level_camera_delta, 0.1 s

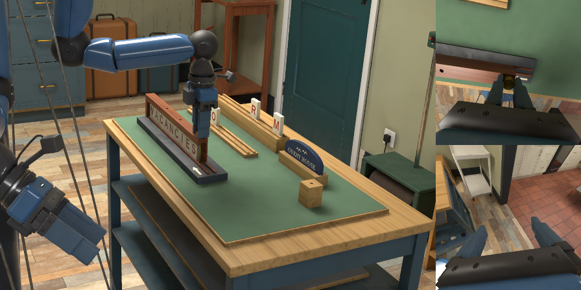R -164 497 818, 80 58 -11, 7 -28 -96, 94. L -18 596 1549, 1 100 0, 41 -1 -91, 24. Base. Camera 720, 2 38 93, 100 -4 0

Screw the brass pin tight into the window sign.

R500500500 L499500500500512500476 B500500500
